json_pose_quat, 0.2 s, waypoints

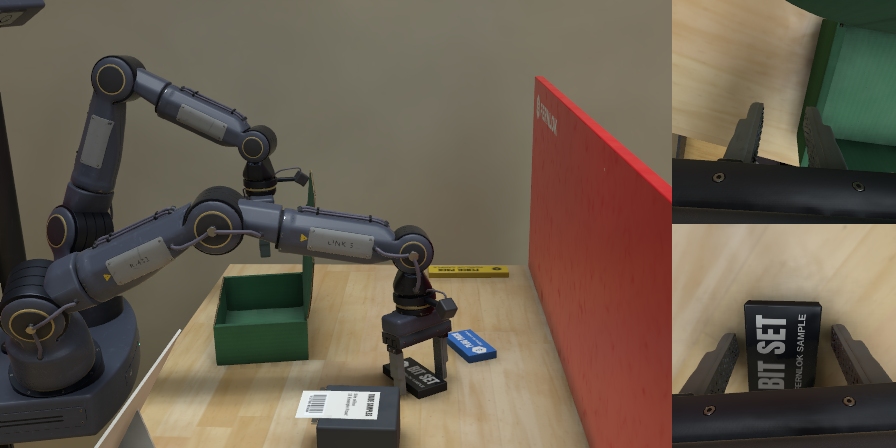R 683 -318 16, 5 -9 -99, -89 -46 0, 78. L 451 111 123, 0 0 -100, 0 -100 0, 34. Base. Camera 407 -1478 649, 12 95 -29, 99 -13 -4
{"right": {"position": [0.683, -0.318, 0.016], "rotation": [0.026, 0.853, -0.519, 0.043], "gripper": 0.078}, "left": {"position": [0.451, 0.111, 0.123], "rotation": [0.001, 1.000, 0.001, 0.001], "gripper": 0.034}, "base": [0.000, 0.000, 0.000]}

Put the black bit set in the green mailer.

{"right": {"position": [0.680, -0.309, 0.016], "rotation": [0.016, 0.837, -0.546, 0.028]}}
